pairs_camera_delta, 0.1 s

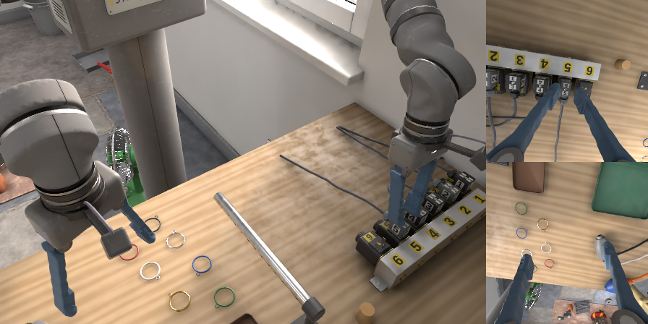R -189 146 549, 0 71 70, -60 56 -57, 124. L 290 88 704, 5 83 56, -83 35 -44, 27. Camera 665, 0 -71 -70

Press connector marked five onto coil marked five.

R: position x=+0 y=+0 z=+0 | L: position x=-21 y=-33 z=-7 rotation rx=+0.1 ry=-0.1 rz=+0.1
